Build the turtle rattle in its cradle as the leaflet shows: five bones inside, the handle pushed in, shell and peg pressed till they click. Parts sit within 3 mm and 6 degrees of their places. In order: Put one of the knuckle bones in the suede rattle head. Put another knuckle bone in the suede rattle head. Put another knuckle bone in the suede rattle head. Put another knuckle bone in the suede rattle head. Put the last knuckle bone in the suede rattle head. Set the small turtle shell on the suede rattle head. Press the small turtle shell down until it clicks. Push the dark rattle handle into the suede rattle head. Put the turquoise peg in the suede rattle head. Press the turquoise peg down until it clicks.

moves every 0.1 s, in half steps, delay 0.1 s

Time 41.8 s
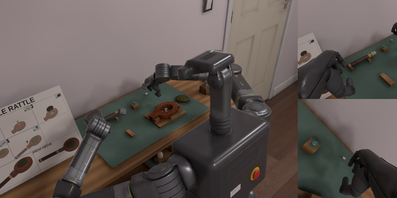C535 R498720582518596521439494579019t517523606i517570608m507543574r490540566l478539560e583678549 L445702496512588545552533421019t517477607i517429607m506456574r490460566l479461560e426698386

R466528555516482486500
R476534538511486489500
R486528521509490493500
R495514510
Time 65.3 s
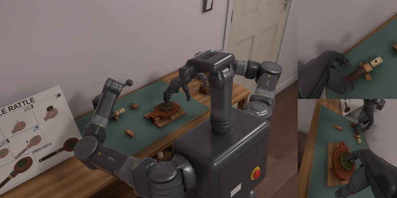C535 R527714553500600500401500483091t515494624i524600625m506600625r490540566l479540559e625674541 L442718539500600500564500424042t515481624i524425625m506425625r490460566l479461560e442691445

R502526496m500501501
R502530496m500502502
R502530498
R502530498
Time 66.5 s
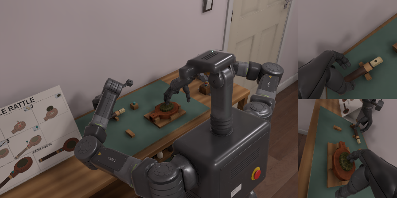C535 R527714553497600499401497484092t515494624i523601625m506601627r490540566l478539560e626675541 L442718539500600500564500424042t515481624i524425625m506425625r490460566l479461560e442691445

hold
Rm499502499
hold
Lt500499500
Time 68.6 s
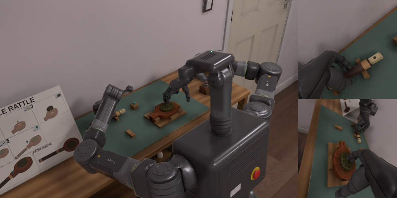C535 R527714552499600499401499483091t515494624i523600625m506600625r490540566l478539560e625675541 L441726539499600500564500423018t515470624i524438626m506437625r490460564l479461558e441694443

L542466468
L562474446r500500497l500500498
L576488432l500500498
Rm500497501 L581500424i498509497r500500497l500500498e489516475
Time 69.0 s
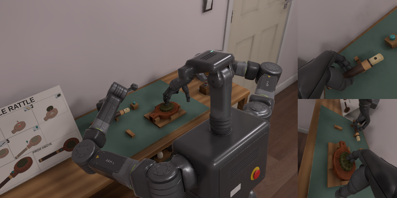C535 R527714552499600499401499483091t515494624i523600625m506600625r490540566l478539560e625675541 L449720533499600500564501423017t515470624i524438626m507437625r491460561l479460555e439694441

L585504421e492516479
L578506432r499499498l500499498e499516490
Rm500497500 L568514449e506520501
L551516473
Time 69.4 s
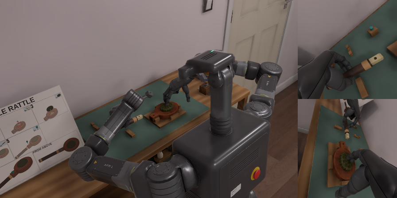C535 R527714552499600499401499483091t515494624i523600625m506600626r490540566l478539560e625675541 L465721518499600501564501423017t515470624i524438626m507437625r490460558l479460552e438697437

L535516496r500499499l500499499
L519510506
hold
Lt503484496r500498499
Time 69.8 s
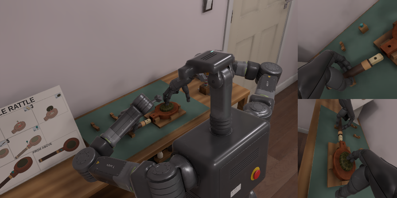C535 R527714552499600499401499483091t515494624i523600625m506600625r490540566l478539560e625675541 L472724516499600500564501423017t515470624i524438626m507437625r490459557l478459551e440700439

L500498498500502500500
Rm500498501
hold
hold
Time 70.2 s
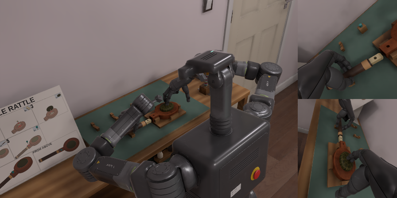C535 R527714552499600499401499483091t515494624i523600625m506600625r490540566l478539560e625675541 L473724516499600500563500423017t515470625i524438626m507437625r490457556l478458551e440700439

L502498500502496498500
L504498502504492496500
L508498503
L506496503
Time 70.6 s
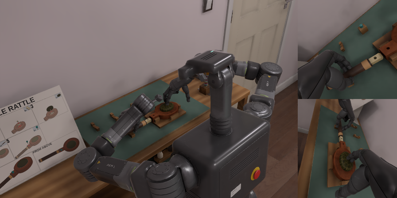C535 R527714552499600499401499483091t515494624i523600625m506600625r490540566l478539560e625675541 L474724517501600501566501425017t515470625i524438626m507437625r490457556l478458551e441701440

L506496503
L504496502
Rm500498500
hold
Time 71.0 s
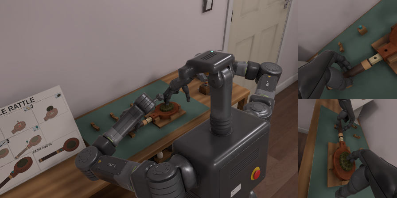C535 R527714552499600499401499483091t515494624i523600625m506600625r490540566l478539560e625675541 L475724518501600501566501425018t515470625i524438626m507437625r490457556l478458551e442701441

L500498498
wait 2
Lt504471488i497516494m499513494r500501501l500500501
R501504494m500499501 Lt507456476i496525489m498520490
R501508494 L498498498t508452472i495527487m498522488
R501514494 Li497528487m500523488r499499500
R500516496500500496500 L500498502l500500499
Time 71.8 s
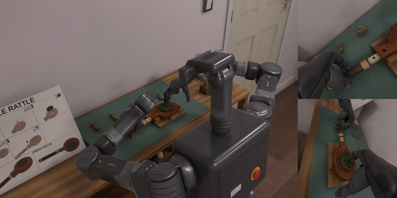C535 R527714552499600500401499484092t515494624i523600625m506601625r490540566l478539560e625675541 L475724518500600501566501425016t515468624i522438626m507438624r490458557l478458552e442701441

L511498507t507453472r500499499
L519498512
Rm501501501 L523498515
L524496517e512490519
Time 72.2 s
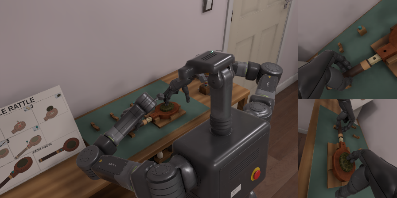C535 R527715552498600500401498484090t515494624i523600625m506597625r490540566l478539560e626675541 L476724519500600501566501425015t513468624i524439626m504438625r490457556l478458551e443701442

Rm502503501 L526496517e510484519
Rm502504501 L526496517e508480519
Rm501505501 L528498517e508482519
Rm501505502 L528496517e510482519
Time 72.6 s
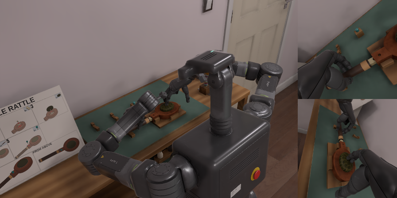C535 R527715552498600500401498485090t515494624i523600625m506597625r490540566l478539560e626675541 L478724522500600501567501425015t512468624i524439625m504437625r490457556l478458551e444698445

Rm501506502 L528498517t512453471e510482519
L523496513e508484515
Rm501507501 L517498508
R503510494 L512496503
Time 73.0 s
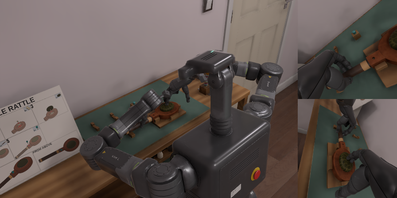C535 R527714552497600500401498485090t515494624i523600625m506598625r490540566l478539560e626675541 L481724524500600501567501426015t512468624i524439625m504437625r490457556l478458551e445695448

R502502496m501508501 L510496501e496488502
R502490496 L506496501i494528486m501524487e494486499
R500478496m502507500 L504496498
R500474496m501500499
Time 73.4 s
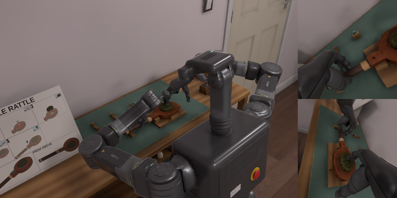C535 R527714552500600499401500484094t515494624i523600625m507605627r490540566l478539560e625675541 L481724524500600501567501425015t513468624i525439625m506437625r490457556l478458551e444693448

Rm499496499
Rm499495499
hold
hold
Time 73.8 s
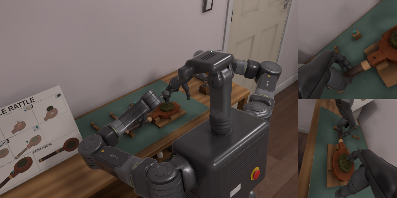C535 R527711552501600500401500484092t515494624i523600625m507602625r490540566l478539560e625674541 L481724524500600501567501425015t514468624i526439625m507437625r490457556l478458551e444693448

hold
Rt500499500i499502500m499491500
Rt500497500i496503500m498471493 Lt511453471i493529485
Rt500496499i493504499m498451472
Rt500496499i493503499m500454458
Rt500497499m501473458
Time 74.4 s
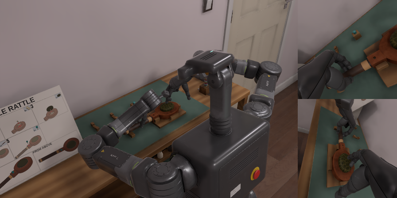C535 R527711552501600500401501484086t515491624i521603625m505581622r490540566l478539560e625674541 L481724524500600501567501425015t514468624i525439625m508437625r490457556l478458551e444693448

Ri498502499m500492477
Rm501498490
Rm500499497
Lt512453471
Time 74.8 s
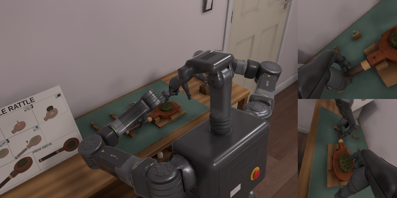C535 R527711552501600500401501484072t515488623i515605624m506544577r490540566l478539560e625674541 L481724524500600501566501425015t514468624i524439625m508438625r490457556l478458551e444693448

hold
Rm500500499
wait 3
R475492505500512502500t500507502i500492502 L506498501t510462482i495523490m498518491
R446488512500524502500t500513502i500486502 Lt504486496i498508498m499507498
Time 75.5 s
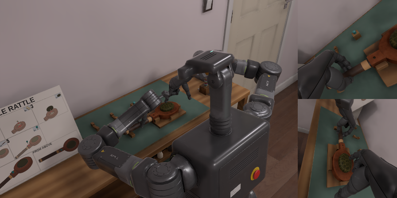C535 R527711552501600500401501484071t515488623i515605624m506543574r490540566l478539560e625674541 L481724524500600501566501425015t514468624i524439625m508438625r490457556l478458551e444693448

R420490517502534502500t500515500i499484497e439484523 Lt500501500i501500500m500499500
R407494520502538502500t500511498i500488494 Lt501501500i505499500
R405496522502540502500t500508493i500490487 Lt501501500i502498500m500498500
R403496522502542504500t500509487i501489485 L502496496t501501500i501498500m500498500
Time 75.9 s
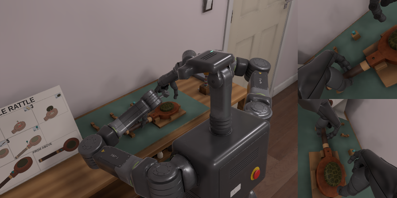C535 R511710556499600500400499508046t515504623i515586621m506543574r490540566l478539560e614672545 L481724524501600501566501425020t513471625i523437626m508436625r490457556l478458551e444693448

R403498522504542504500t501510485i501490489 L496490496t501505500i501495500m500494500r500501501l500501501
R405500522504540502500t501510488i501490495 L492482495500498500500t501510499i500490499m500489499r500500503
R409510520502540502500t501512494i501492499 L489474493502500500500t501511500i500489500m499488500r500501505l500501504
R415522519502540504500t501510498e413496501 L487468489506502499500m499493500r500503505l501501503
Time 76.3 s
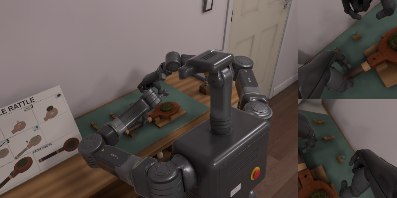C535 R492710561498600501406498535027t516517608i516573608m506543574r490540566l478539560e596670549 L481722524500600501566501425034t515478624i524429625m507428625r490457558l477459552e444692448

R428536516504538504500t500502499i501495499 L473458473514506498500t500503500m499498500r500502506l501501506
R440540514504536502500t500509497i502488495m500500498r500500498l501501498 L454450457521508496500r500500503
R453542509502530502500t500499500i500500499m501500500r501500500l501500500 L434452442527510497500m500501500r500499503l501501504e437500398
R463538506502524502500t501502500i500503501m500500501r500500501 L424462437529512495500r500500502l500500502e437504374
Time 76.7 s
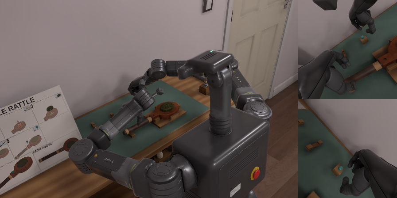C535 R477718565497600502419496558012t516526606i518563605m506543573r490540565l479539559e580670548 L474714518503599512563508423044t515482624i524424626m506423625r490459564l478461558e438691440

R480524502r500500501 L421468433529512495500
R494508499502506500500 L421468433529512495500l500500501
L423468433529512495500
L424470437527512495500
